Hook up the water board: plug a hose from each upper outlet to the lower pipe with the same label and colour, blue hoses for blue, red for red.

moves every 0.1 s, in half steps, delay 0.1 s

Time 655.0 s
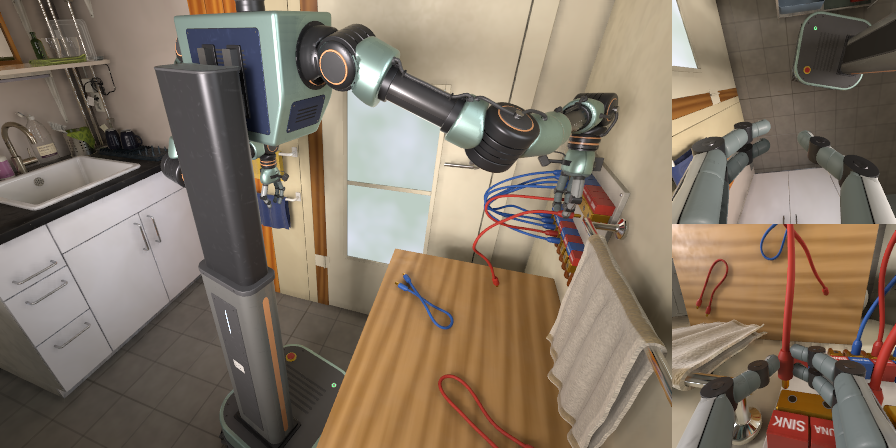C531 R640599432494598480531521593010t500488644i512514646m488515646e575544402 L438648548500600500450500414029t500524646i512477647m488477646e388588486

hold
hold
R497498499
R503498501
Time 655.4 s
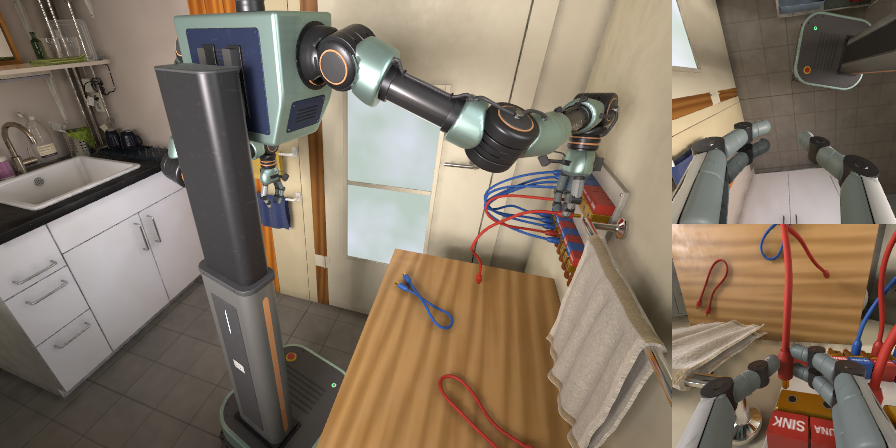C531 R640599432494598480531521593010t500488644i512514646m488515646e575544402 L438648548500600500450500414029t500524646i512477647m488477646e388588486

R511496503
R514496503499500498500
R514496503
R512496500499500498500
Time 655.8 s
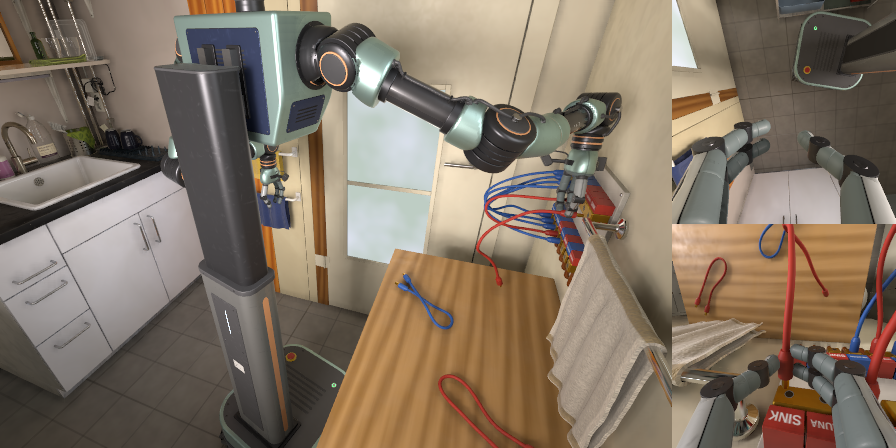C531 R642599432494598480531521593010t500488644i512514646m488515646e576546406 L438648547500600500450500414029t500524646i512477647m488477646e388588486

R511496496
R512498493
R512498493501500497500t500524487i500480491m500477490
R518496492500498496500t500527484i500477489m500474488
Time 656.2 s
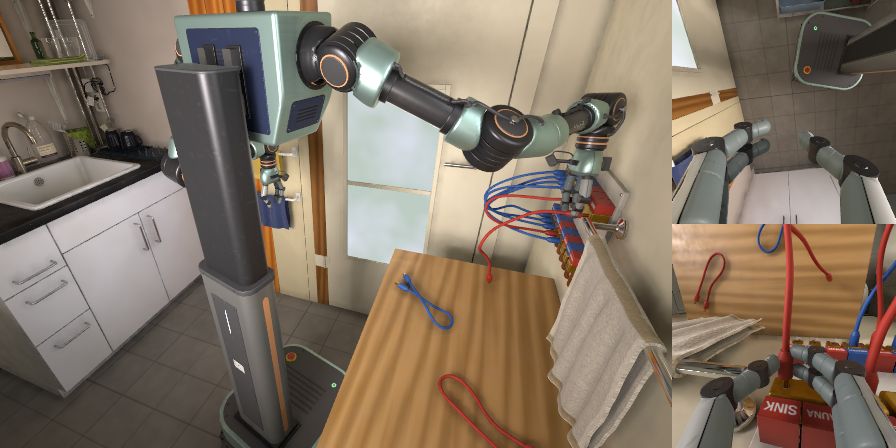C531 R646599432495598480531521593010t500488644i512515646m488515647e577547410 L438648548500600500450500414029t500524646i512477647m488477646e388588486

R525496487499498494500t500530481i500474487m500472486
R527498486497500495500t500531480i500473486m500471485
R527498486497500495500
R531498486
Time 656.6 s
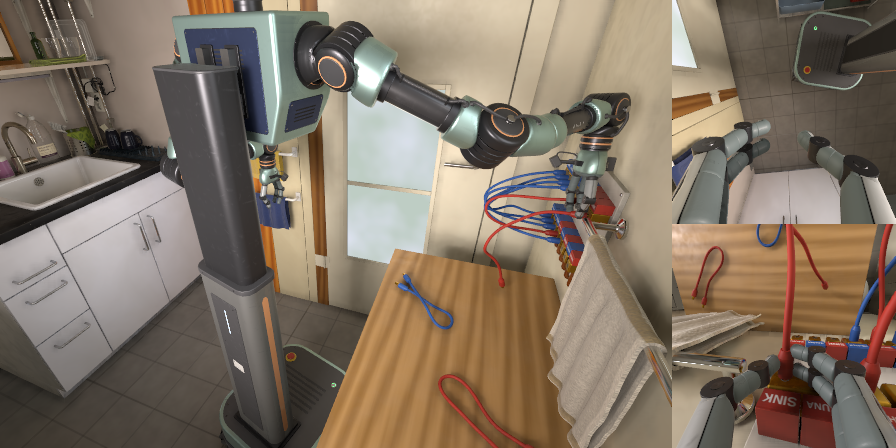C531 R647599431497598479531521593010t500488644i512515646m488515647e577547412 L437648548500600500450500414029t500524646i512477647m488477646e388588486

R535498484499500494500
hold
R525498487
R515498491501500497500
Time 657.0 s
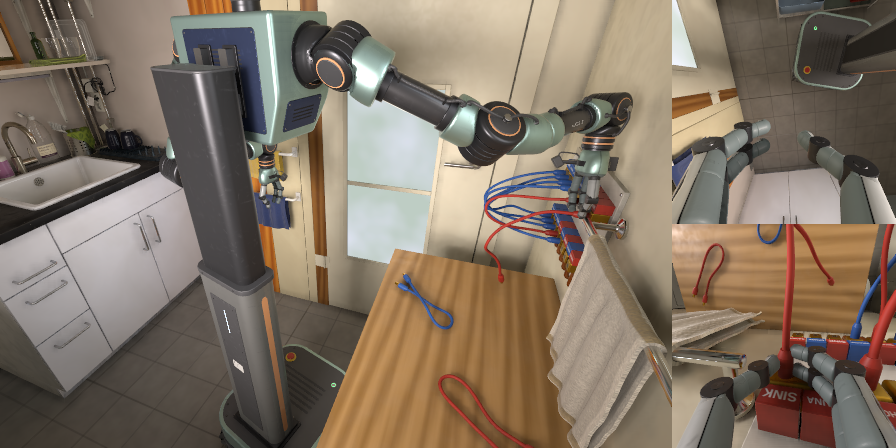C531 R648599431497598478530521593010t500488644i512514646m488515647e578547414 L437648548500600500450500414029t500524646i512477647m488477646e388588486

R504498495502502499500
R497498499501502502500
R491496501502502503500
R491496501
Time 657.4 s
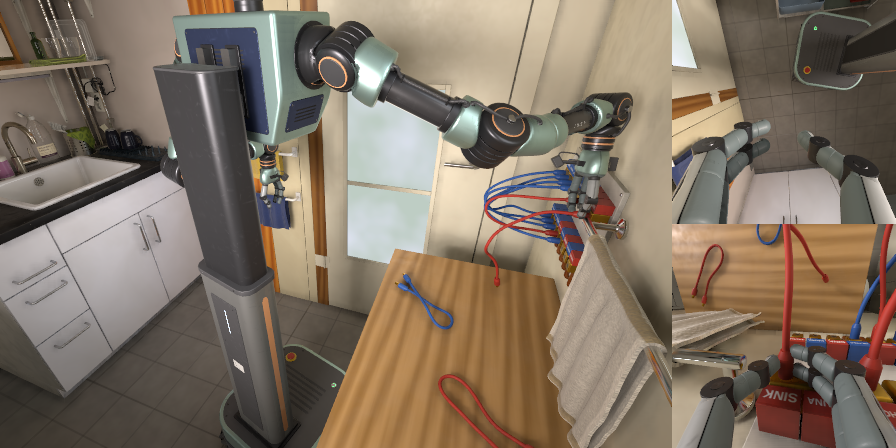C531 R648599431496598479531521593010t500488644i512514646m488515647e577547412 L438648548500600500450500414029t500524646i512477647m488477646e388588486

R491496501
hold
hold
hold
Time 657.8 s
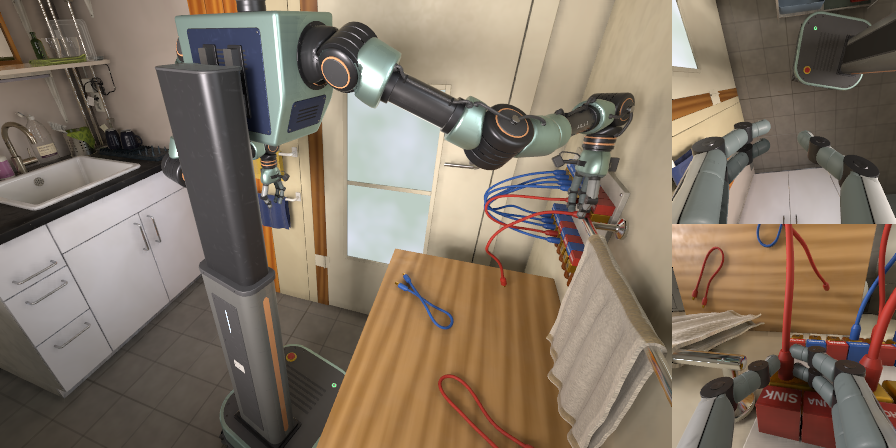C531 R648599431496598480531521593009t500488644i512514646m488515647e577547411 L439648547500600500450500414029t500524646i512477647m488477646e388588486

hold
hold
hold
hold
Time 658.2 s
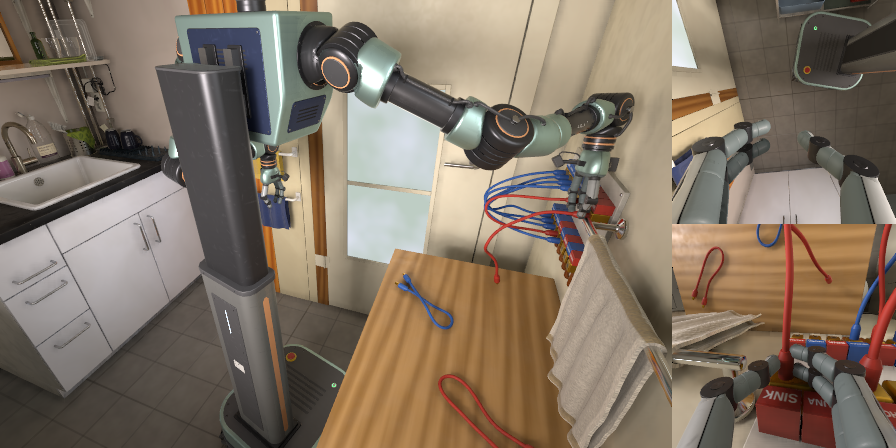C531 R648599431496598480531521593009t500488644i512514646m488515647e577547411 L438648547500600500450500414029t500524646i512477647m488477646e388588486

hold
hold
hold
hold
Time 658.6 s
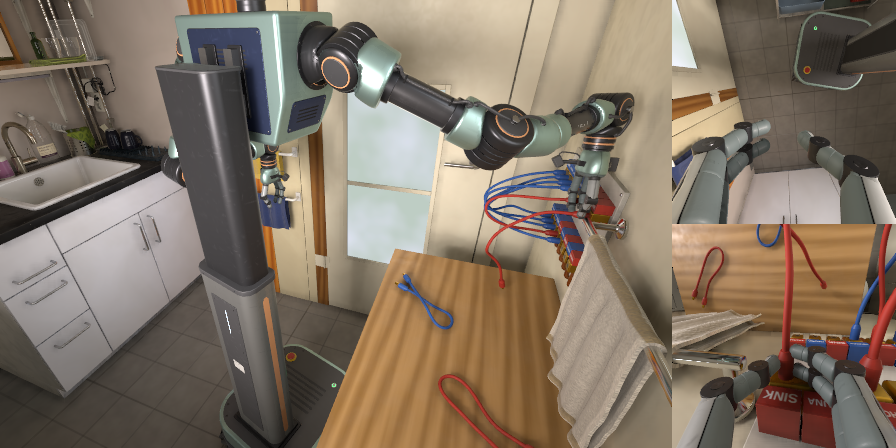C531 R648599431496598480531521593009t500488644i512514646m488515647e577547411 L438648547500600500450500414029t500524646i512477647m488477646e388588486

hold
hold
hold
hold
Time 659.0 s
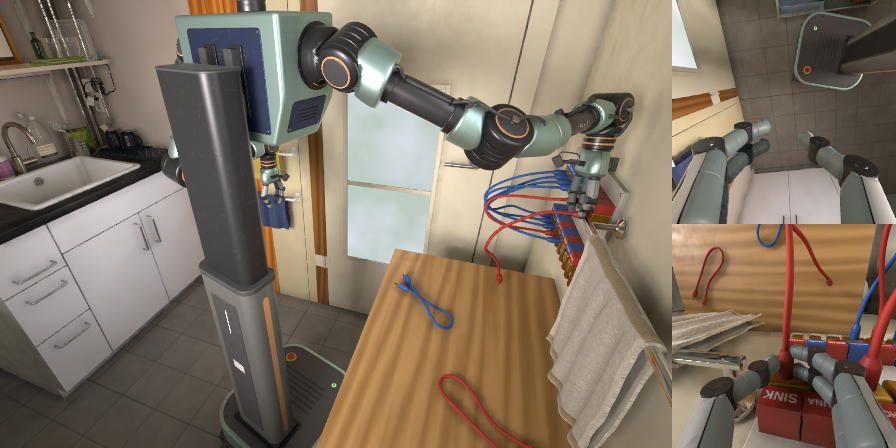C531 R648599431496598480531521593009t500488644i512514646m488515647e577547411 L438648547500600500450500414029t500524646i512477647m488477646e388588486

hold
hold
hold
hold
